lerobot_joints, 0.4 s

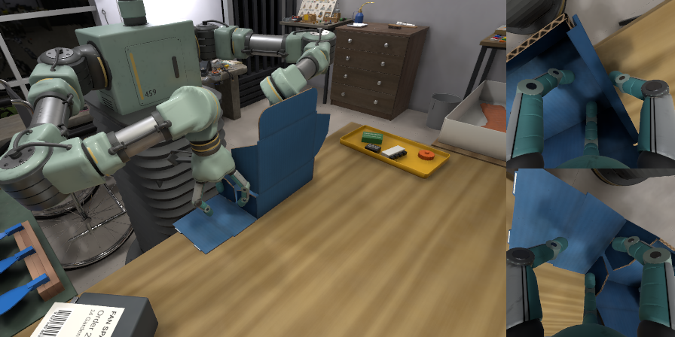R joints 76 31 -73 109 -134 116 126, 458 -90 44, 0 16 -99, -1 99 16, 69, tips 0 -44 146, 37 21 146, -37 20 147. L joints 89 28 -96 106 -131 113 132, 464 132 19, 0 14 -99, -2 99 14, 54, tips 0 36 147, 31 -15 146, -30 -16 146. Torso joints 265. Base. Camera 904 -401 485, -61 56 -56, 70 71 -5
{"right_j1.pos": 76.1, "right_j2.pos": 31.3, "right_j3.pos": -72.9, "right_j4.pos": 109.4, "right_j5.pos": -134.3, "right_j6.pos": 115.7, "right_j7.pos": 126.4, "right_grip.pos": 49, "right_thumb_x.pos": 0.0, "right_thumb_y.pos": -43.5, "right_thumb_z.pos": 146.2, "right_index_x.pos": 36.5, "right_index_y.pos": 20.6, "right_index_z.pos": 146.4, "right_middle_x.pos": -37.0, "right_middle_y.pos": 19.9, "right_middle_z.pos": 146.5, "left_j1.pos": 89.1, "left_j2.pos": 28.3, "left_j3.pos": -95.6, "left_j4.pos": 106.1, "left_j5.pos": -131.1, "left_j6.pos": 112.8, "left_j7.pos": 131.9, "left_grip.pos": 38, "left_thumb_x.pos": 0.0, "left_thumb_y.pos": 36.3, "left_thumb_z.pos": 146.5, "left_index_x.pos": 31.3, "left_index_y.pos": -15.2, "left_index_z.pos": 145.9, "left_middle_x.pos": -30.4, "left_middle_y.pos": -15.6, "left_middle_z.pos": 145.9, "t1.pos": 265.4, "forward.pos": 0.0, "left.pos": 0.0, "turn_left.pos": 0.0}

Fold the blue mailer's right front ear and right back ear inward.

{"right_j1.pos": 79.1, "right_j2.pos": 21.0, "right_j3.pos": -76.4, "right_j4.pos": 103.0, "right_j5.pos": -135.9, "right_j6.pos": 119.1, "right_j7.pos": 129.3, "right_grip.pos": 50, "right_thumb_x.pos": 0.0, "right_thumb_y.pos": -43.3, "right_thumb_z.pos": 146.2, "right_index_x.pos": 37.1, "right_index_y.pos": 22.1, "right_index_z.pos": 146.7, "right_middle_x.pos": -37.0, "right_middle_y.pos": 21.9, "right_middle_z.pos": 146.6, "left_j1.pos": 88.0, "left_j2.pos": 27.8, "left_j3.pos": -96.8, "left_j4.pos": 105.5, "left_j5.pos": -132.1, "left_j6.pos": 112.3, "left_j7.pos": 132.3, "left_grip.pos": 46, "left_thumb_x.pos": 0.0, "left_thumb_y.pos": 35.4, "left_thumb_z.pos": 146.2, "left_index_x.pos": 31.0, "left_index_y.pos": -28.5, "left_index_z.pos": 149.2, "left_middle_x.pos": -33.6, "left_middle_y.pos": -27.6, "left_middle_z.pos": 149.1, "t1.pos": 264.8, "forward.pos": 0.0, "left.pos": -0.1, "turn_left.pos": 0.0}
